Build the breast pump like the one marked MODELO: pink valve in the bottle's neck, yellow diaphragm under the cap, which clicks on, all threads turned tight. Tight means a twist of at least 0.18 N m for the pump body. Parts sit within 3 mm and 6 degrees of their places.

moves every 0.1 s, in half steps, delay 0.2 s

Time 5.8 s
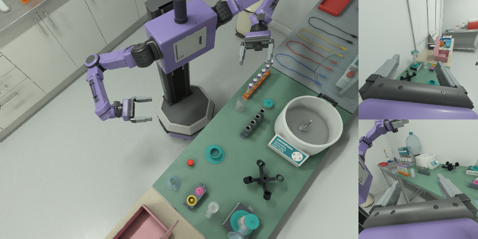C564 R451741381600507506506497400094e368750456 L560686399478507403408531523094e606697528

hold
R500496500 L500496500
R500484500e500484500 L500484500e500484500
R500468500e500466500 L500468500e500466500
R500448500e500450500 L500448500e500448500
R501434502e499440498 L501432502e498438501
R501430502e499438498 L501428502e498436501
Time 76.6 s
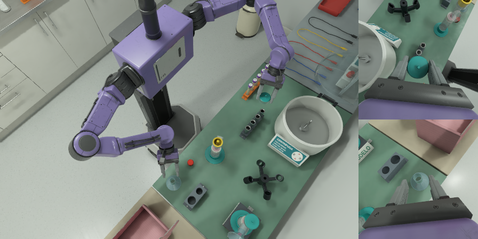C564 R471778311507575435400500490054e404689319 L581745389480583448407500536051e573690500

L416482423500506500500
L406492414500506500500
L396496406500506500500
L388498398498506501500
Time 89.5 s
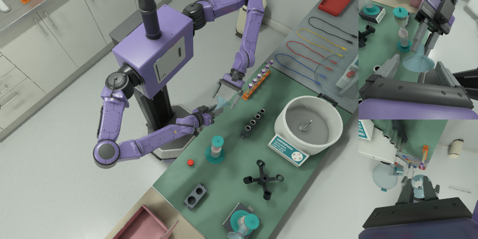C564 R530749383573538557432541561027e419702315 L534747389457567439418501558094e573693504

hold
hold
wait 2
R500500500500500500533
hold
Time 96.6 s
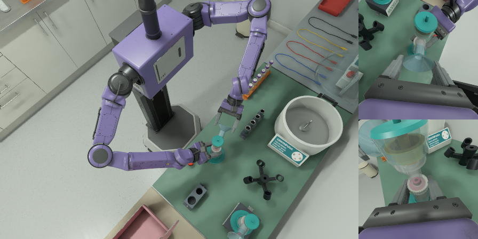C564 R529776343583544536540500408047e407718319 L535758361473579445410500544075e573686467

L500504500
hold
hold
hold
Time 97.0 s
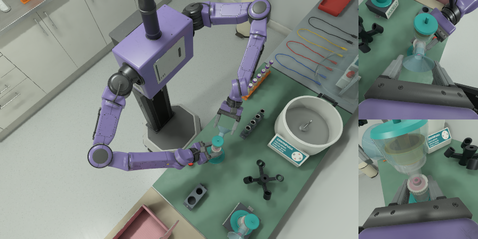C564 R529776343583544536540500408047e407718319 L534759359472576442410500544075e573688467

hold
hold
hold
R500500500500500500527 L500500500500500500519
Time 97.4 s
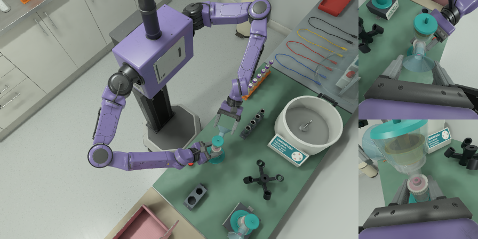C564 R529776343583544536540500408047e407718319 L534759359471575441410500544075e574689467

hold
hold
hold
R492496497 L503494507
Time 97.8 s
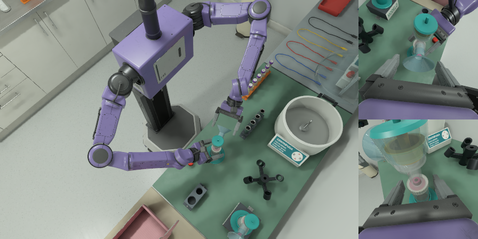C564 R529776343583544536540500408074e407718319 L534759359471575441410500544094e574689467

R479488492 L509482520
R457474482 L519464540
R433460472 L528446560
R420444467 L533436571
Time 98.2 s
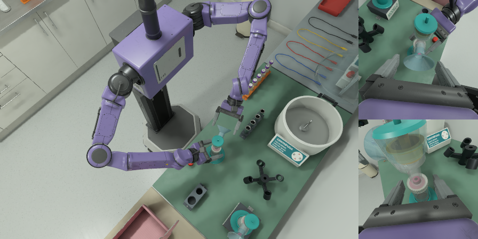C564 R527776342583544536540500408074e406718319 L535758361471575441410500544094e574688468

R415430465 L532436573
R423424468 L528444564
R433424472 L524456551500500500500
R447434479 L517468534
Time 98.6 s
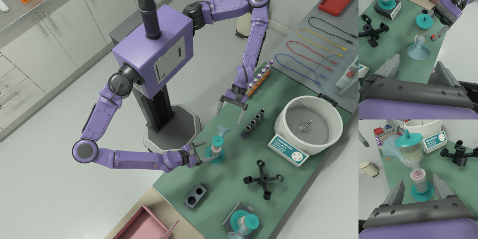C564 R515767337583544535539500408074e394712322 L540749371472575441410500543094e575686481

R462446484
R476462489
R486478493
hold
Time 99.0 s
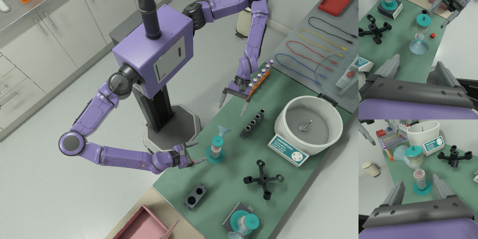C564 R507757334583544535539500408074e384706327 L542744376472575440410500543094e574685489

hold
hold
hold
hold
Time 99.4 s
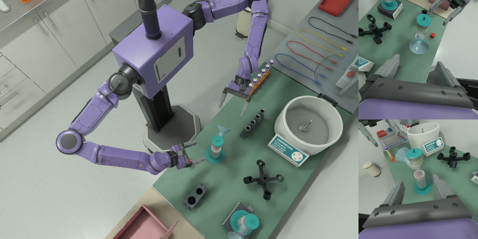C564 R506755333583544536540500408074e382704328 L542744376472575441410500543094e574685490

hold
hold
hold
hold
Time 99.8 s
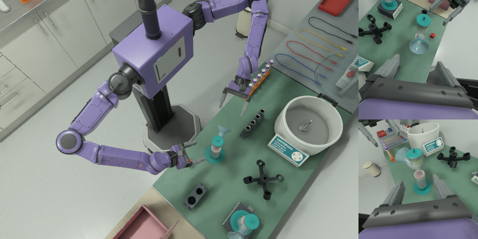C564 R506755333583544536540500408074e382704328 L542744376472575441410500543094e574685490

hold
hold
hold
hold
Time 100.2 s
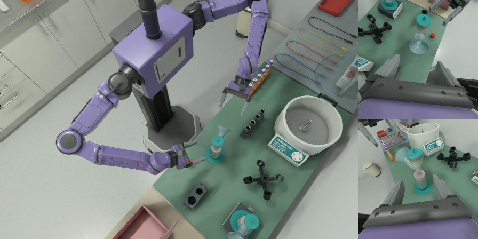C564 R506755333583544536540500408074e383704328 L542744376472575441410500543094e574685490

hold
hold
hold
hold
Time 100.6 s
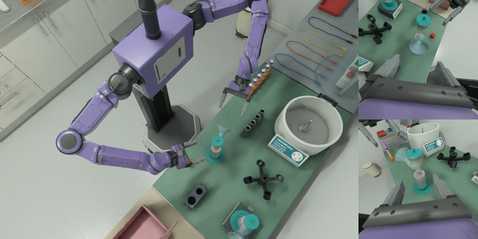C564 R506755333583544536540500408074e383704328 L542744376472575441410500543094e574685490

done
